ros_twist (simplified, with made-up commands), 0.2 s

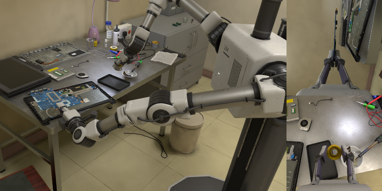R 496 -579 839, 35 -50 -79, -82 -58 0, 42. L 772 -120 855, 48 -88 2, 1 -2 -100, 3. Camera 642 886 1511, -18 -85 -50, -98 15 10

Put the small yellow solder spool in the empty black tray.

right_twist: {linear: {x: 0.049, y: 0.208, z: -0.016}, angular: {x: 0.01, y: 0.02, z: 0.59}}
right_gripper: {position: 0.036}
left_twist: {linear: {x: 0.000, y: 0.001, z: 0.000}, angular: {x: 0.00, y: 0.00, z: 0.00}}
left_gripper: {position: 0.000}
